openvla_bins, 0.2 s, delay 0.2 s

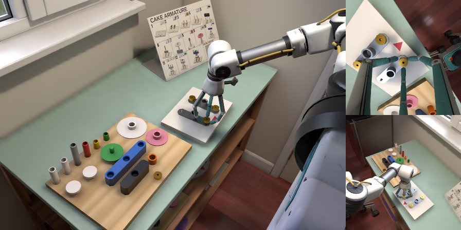R 135 14 1132, -7 73 68, -23 66 -72, 35, tips 0 -24 199, 20 12 199, -21 12 200. Base. Camera 830, 7 -73 -69

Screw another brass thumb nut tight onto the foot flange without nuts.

128 129 129 134 68 73 38 128 131 128 126 126 128 130 127 128 128 128 128
